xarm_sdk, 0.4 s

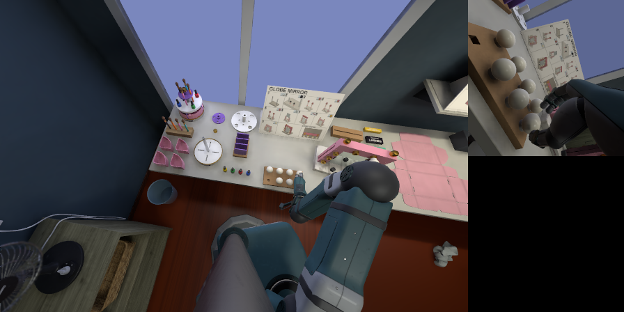R 340 360 69, 51 16 -85, 20 93 30, 44, tips 15 17 124, 24 76 125, 7 76 125. Base. Head 80 67. Camera -50 231 913, 7 38 -92, 99 -17 0
arm.set_servo_cartesian([339.7, 360.0, 68.9, 160.3, 26.1, 158.8])
arm.set_gripper_position(387)
arm.move_thumb(15.5, 17.1, 124.1)
arm.move_index(23.9, 75.8, 125.1)
arm.move_middle(6.8, 75.8, 124.8)
base.move(0.0, 0.0, 0.0)
head.move(80.1, 67.0)

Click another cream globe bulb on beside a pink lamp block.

arm.set_servo_cartesian([349.4, 363.3, 43.5, 160.3, 26.1, 158.2])
arm.set_gripper_position(390)
arm.move_thumb(15.5, 17.5, 124.2)
arm.move_index(23.9, 76.3, 125.2)
arm.move_middle(6.8, 75.9, 124.8)
head.move(80.0, 67.0)
